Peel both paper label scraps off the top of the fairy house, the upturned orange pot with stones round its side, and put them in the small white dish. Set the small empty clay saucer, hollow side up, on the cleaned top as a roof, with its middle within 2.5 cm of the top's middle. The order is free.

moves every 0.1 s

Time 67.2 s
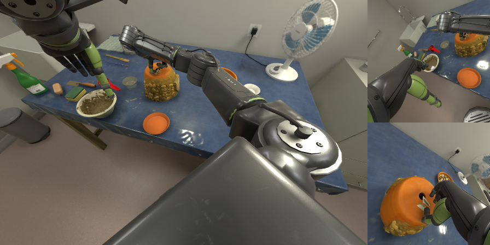C556 R466600401502600502564498576020t517523607i517572608m506543574r490540566l479539560e516561342 L447552318500600500561500420096t515512623i521394624m504394625r487393622l472396602e402512250

R503498500500485500500
R504500500500483500500e520501506
R503501500500482500500e522501505
R502501499500483500500
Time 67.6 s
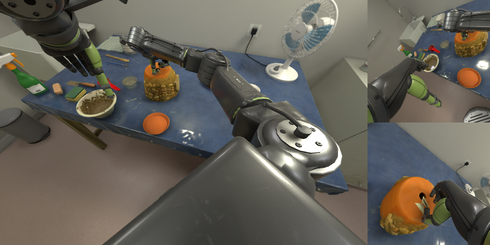C556 R467600402501600502544497590020t517523607i517572608m506544574r490540566l479539560e525562345 L447552318500600500561500420096t515512623i521394624m504394625r487393622l472396602e402512250

R501501499499485500500
R501501499499489501500
R501502500499494501500
R500505500
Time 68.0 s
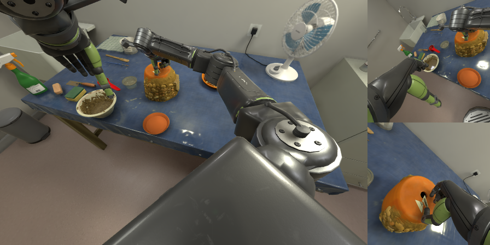C556 R468602402500600501528499596020t517523607i517572608m506543574r490540566l479539560e531563345 L446552318500600500561500420096t515512623i521394624m504394625r487393622l472396602e402512250

R501505502
R501505503499500500500
R501506503
hold
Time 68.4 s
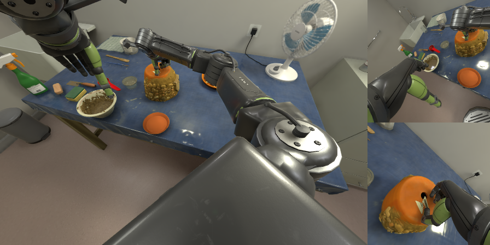C556 R468602404500600500528500596020t517522606i517570607m506543574r490540566l479539560e530563346 L446552318500600500561500420096t515512623i521394624m504394625r487393622l472396602e402512250

R501505501i499502501
Ri499503501
Rt501505500i500497501
R502505500498500500500
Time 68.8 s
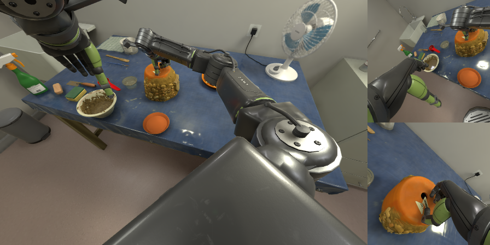C556 R468602404500600500528500596019t516523606i517569607m506543574r490540566l479539560e530563346 L446552318500600500561500420096t515512623i521394624m504394625r487393622l472396602e402512250

R502504500496500501500i500497501
R501503500494500501500t500502500i500498500
R501501499494501501500t501509497i502491497m500500497r500500498l500500498
R500497498497501500500t502516494i503486495r500500497
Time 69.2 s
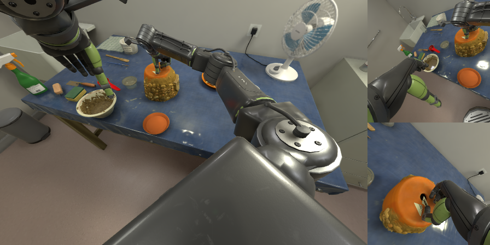C556 R468602404498600494528507596010t517529605i518564605m506543573r490540565l479539559e529563345 L446552318500600500561500420096t515512623i521394624m504394625r487393622l472396602e402512250

R499493497501500499500i502488496m500500497r500500497l501500497
R499491495505500499500t499493503i498508504m500500503r500500502l500500501
R499493494506500498500m500500503r500500502
R499497495504500499500
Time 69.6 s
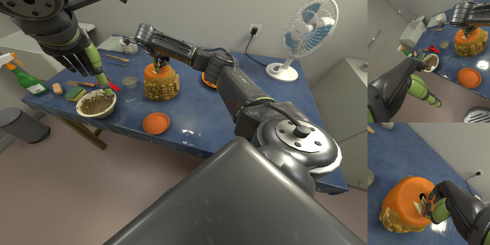C556 R468600403500600498528502596006t518532605i518563606m506543574r490540565l479539559e530562345 L446552318500600500561500420096t515512623i521394624m504394625r487393622l472396602e402512249

Rr500500501l500500501
hold
hold
R500499498501508500500
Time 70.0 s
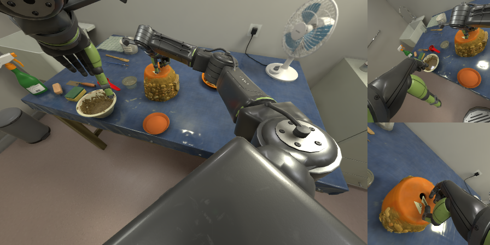C556 R468600403500600500528500596012t517528606i518566607m506543574r490540566l479539560e530563345 L446552318500600500561500420096t515512623i521394624m504394625r487393622l472396602e402512249

R499500498501515500500
R498500499500517500500
R499501499500516499500
R499502499500510499500
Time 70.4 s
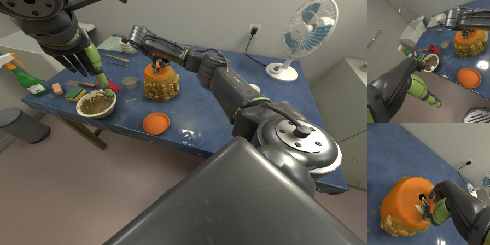C556 R468601403500600500549500587012t517528606i518566607m506543574r490540566l479539560e523562344 L446552318500600500561500420096t515512623i521394624m504394625r487393622l472396602e402512250

R500503499
R501501501
R502500502
R502499502
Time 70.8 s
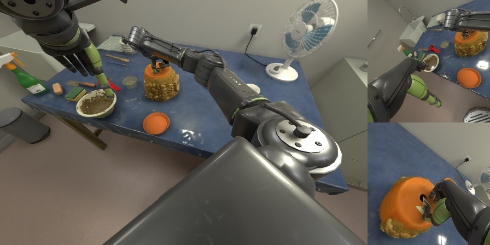C556 R468602404500600500552500586012t517528606i518566607m506543574r490540566l479539560e521562344 L447552318500600500561500420096t515512623i521394624m504394625r487393622l472396602e402512250

R501499502
R501499503i499500501
R501499502
hold
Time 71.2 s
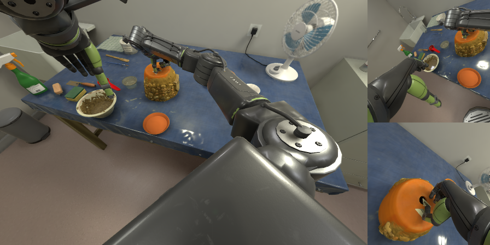C556 R468602405500600500552500586011t517528606i517565607m506543574r490540566l479539560e521562344 L446552318500600500561500420096t515512623i521394624m504394625r487393622l472396602e402512250

hold
Ri499501501
Ri499502501
R501500499500499500500
R501500501500494500500e505497502
R501500503500490500500
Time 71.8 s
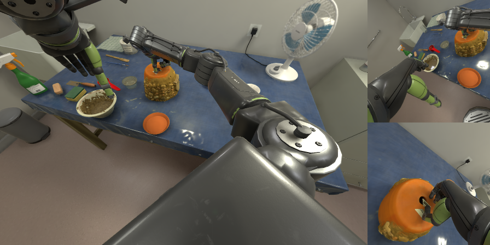C556 R468602406500600500549500587011t517528606i517565607m506543574r490540566l479539560e522562344 L447552318500600500561500420096t515512623i521394624m504394625r487393622l472396602e402512250

R501500504500492500500
R501500504
R501500504i499502501
R501500503
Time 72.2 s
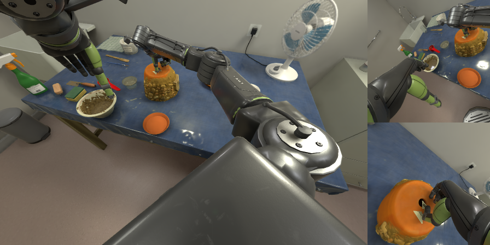C556 R469602408500600500542500591012t517528606i517566607m506543574r490540566l479539560e524561345 L446552318500600500561500420096t515512623i521394624m504394625r487393622l472396602e402512250

hold
Rt501500501
Ri499502502
hold
R500500498500501500500t500493500i499509501
R497498494499505496500t499490501i498511501
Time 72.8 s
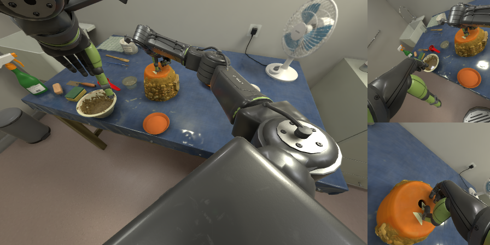C556 R469602409500600500543500590014t517527607i517567608m506543574r490540566l479539560e524561345 L446552318500600500561500420096t515512623i521394624m504394625r487393622l472396602e402512250

R494496489498509492500t499490501i498511501
R495498491498507494500t500496500i499507500
R498502496498503498500t500501499i500501499
R503505501t500503499i501497499
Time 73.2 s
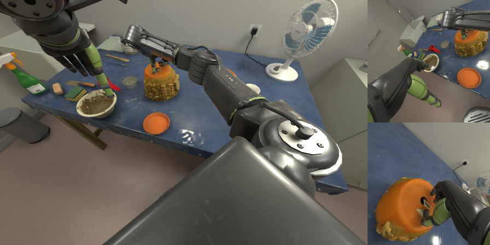C556 R468602406508600497550499586027t517518607i516578608m506543574r490540566l479539560e516560343 L447552318500600500561500420096t515512623i521394624m504394625r487393622l472396602e402512250

R504506503499500501500i501496500
Ri500499500
R501505501t500507499i500495499m500500498r500500498l500501498
Rt501513497i501490497m500500497r500500497l501500497
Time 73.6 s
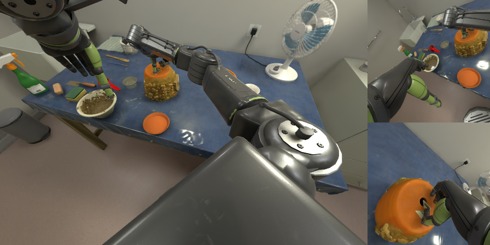C556 R468603408507600496550500586023t516520606i517573606m506544574r490540565l479539559e515560343 L446552318500600500561500420096t515512623i521394624m504394625r487393622l472396602e402512250

Rm500500497l501500497
Rt502512497i501491498m500500497r500500497l501501497
R502502500499500501500t503516495i502488496m500500497r500500497l500500498
R502501501497500502500t502514496i502488496m500500497r500500497l500500498
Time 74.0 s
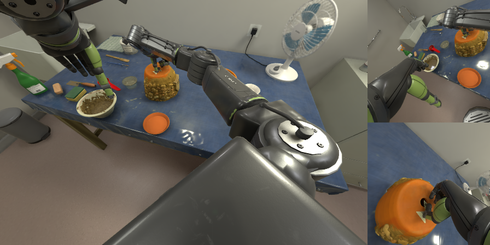C556 R468603408506600495550501586001t518536602i519560603m506544569r491540561l479540555e515560343 L446552318500600500561500420096t515512623i521394624m504394625r487393622l472396602e402512250

R502500501496500502500i501492499m500500497r500500497l500500498
R500497499496500502500t500499502i500498502m500500497l500501498
R500494498t499485506i498512507m500500503r499500506l500499506
R499491498500500500500t499488504i497515507r499502506l500499506
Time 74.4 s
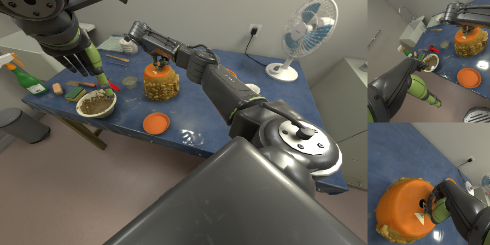C556 R469603408504599490550507586000t518538603i519557604m506543567r490540560l479539555e515559342 L446552318500600500561500420096t515512623i521394624m504394625r487393622l472396602e402512250

R499491497504500498500t499489503i498511504r500501505
R499495496504500498500t500496501i500502500m500500505r500500502
R500498496
hold
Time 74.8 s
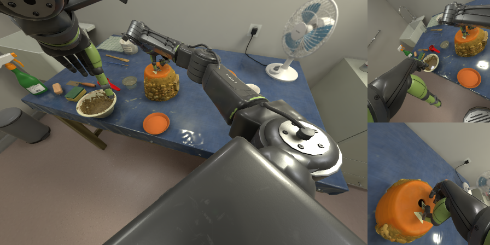C556 R468601407506600494551502586012t517528606i518567608m506543573r490540566l479539559e515558342 L447552318500600500561500420096t515512623i521394624m504394625r487393622l472396602e402512250

Ri500499500
R500498498500499500500t499494501i499505500
R500498497501494501500
R500498497501489501500t499495500
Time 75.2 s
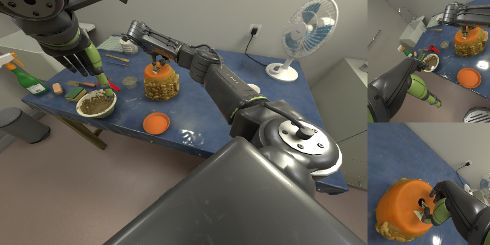C556 R468601407505600495545502589019t517523607i517571608m506543574r490540566l479539559e517559343 L447552318500600500561500420096t515512623i521394624m504394625r487393622l472396602e402512250

R501498497502485502500
R500499496502483502500
R500499495502482502500
R499499495501482502500
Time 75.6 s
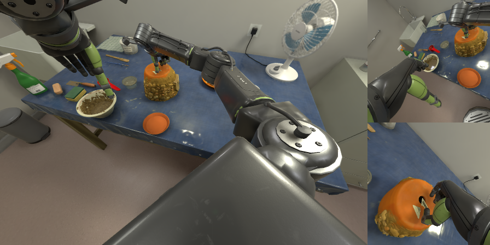C556 R468600406503600499521500598021t516522607i517572608m506543574r490540566l479539559e528562345 L447552318500600500561500420096t515512623i521394624m504394625r487393622l472396602e402512250

R500500496501482502500
R500500496502482502500
R500500497502486502500
R500501498501490502500
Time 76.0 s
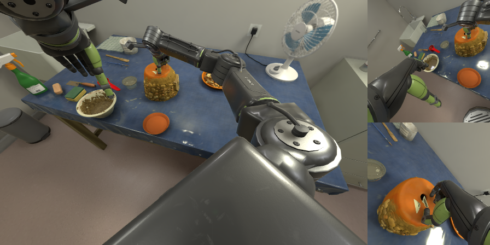C556 R468601405501600502498498600021t516522607i517572608m506543574r490540566l479539559e537564346 L446552318500600500561500420096t515512623i521394624m504394625r487393622l472396602e402512250

R500502500500495501500
R500505500499498500500
R499506502
R500506504499500500500
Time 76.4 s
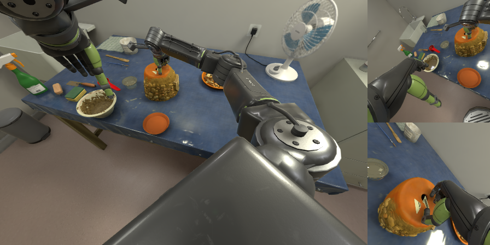C556 R468602406500600501495499600021t516521606i517571607m506543574r490540566l479539559e538565346 L446552318500600500561500420096t515512623i521394624m504394625r487393622l472396602e402512250

Rt501500500
Ri500502501
hold
hold
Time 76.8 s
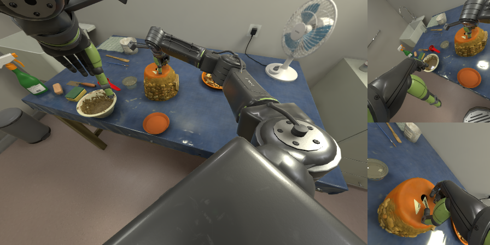C556 R468602407499600501495499600020t516522606i517570607m506543574r490540566l479539559e537565346 L446552318500600500561500420096t515512623i521394624m504394625r487393622l472396602e402512250

R501505501497501499500t501505501i500497502
R501504502495501499500i500496501 L500499499
R501503502494500499500i500496501
R501502502495500499500t500504499i500498500
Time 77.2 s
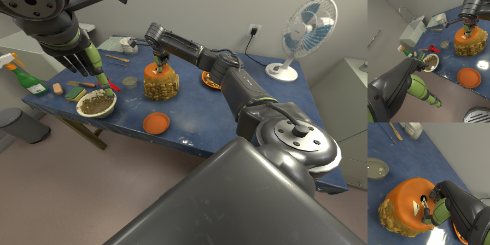C556 R468602408500600494495506600018t517522608i517567607m506543574r490540566l479539559e535564346 L446552318500600500561500420096t515512623i521394624m504394625r487393622l472396602e402512250

R501499501t501513495i501491497m500500497r500500498l500501498
R501495499501501500500t502522491i503484493r500500497l501500497
R500493496504501500500i503485493m500500497r500500497l501501497e506497500
R500493493506500500500t501509498i501493498m500500497r500500497l501501498
